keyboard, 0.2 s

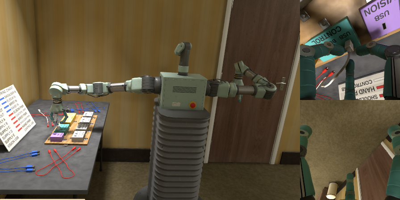R 682 445 1777, 0 100 0, -9 0 100, 142, tips 0 -82 147, 71 41 147, -71 41 147. L -567 634 1489, 0 100 0, 11 0 -99, 24, tips 0 20 133, 17 -10 133, -18 -10 133. Base. Camera 719, 2 27 96, 100 -7 0

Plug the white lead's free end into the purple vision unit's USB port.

L> r39 w1 x1
